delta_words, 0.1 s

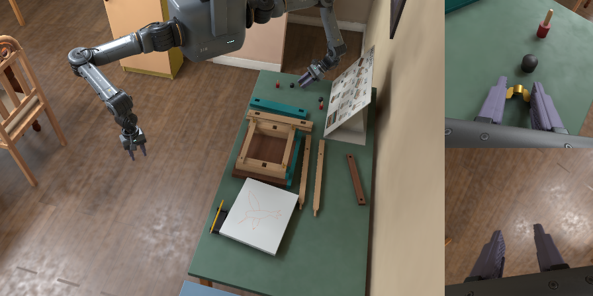R -391 1292 1095, 5 100 -3, -90 3 -44, 42. L 411 1445 1727, -74 64 -21, -26 1 97, 34. Base. Camera 1464, -2 75 66, 100 2 0

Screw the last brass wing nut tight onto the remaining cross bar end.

R right 0 L up 6 close 34 B500500500
